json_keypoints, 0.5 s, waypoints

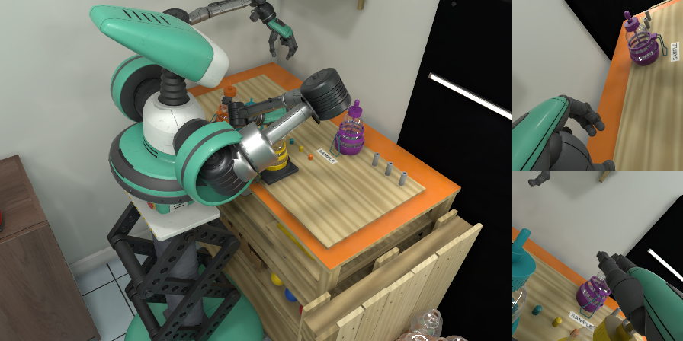R 408 29 1027, 48 0 -88, 88 1 48, 30, tips 55 104 75, 27 143 97, 4 153 102, -17 145 98, -40 123 86. L 630 328 1095, 0 0 -100, -64 77 0, 40, tips 15 -19 124, 23 -74 125, 6 -74 125, -10 -40 66, -21 -39 59. Base. Camera -330 -858 1848, 44 61 -66, 82 -57 2
{"right": {"points": [350.2, 28.5, 1132.6, 386.0, 28.6, 1015.3, 429.8, 29.0, 1039.3], "thumb": [55.2, 103.5, 74.9], "index": [26.9, 143.3, 96.6], "middle": [4.4, 153.5, 102.0], "ring": [-17.4, 144.8, 97.6], "little": [-40.0, 122.8, 85.6]}, "left": {"points": [629.8, 328.0, 1215.2, 610.6, 350.6, 1095.1, 649.1, 304.7, 1095.3], "thumb": [15.3, -19.3, 124.3], "index": [23.4, -74.0, 125.3], "middle": [6.3, -74.4, 125.0], "ring": [-9.8, -39.9, 66.4], "little": [-21.0, -38.9, 59.5]}, "base": [0.0, 0.0, 0.000]}

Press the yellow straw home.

{"right": {"points": [349.5, 27.9, 1110.5, 385.2, 28.0, 993.2, 428.9, 28.3, 1017.2], "thumb": [55.6, 103.6, 74.7], "index": [27.1, 143.0, 96.8], "ring": [-17.8, 145.0, 97.2], "little": [-39.9, 122.9, 85.7]}, "left": {"points": [629.9, 327.7, 1215.2, 610.7, 350.4, 1095.2, 649.2, 304.4, 1095.3], "thumb": [15.3, -19.5, 124.3], "index": [23.4, -74.8, 125.3], "middle": [6.3, -74.3, 125.0], "ring": [-10.7, -40.0, 66.0], "little": [-21.4, -39.6, 59.8]}, "base": [0.1, 0.0, 0.000]}
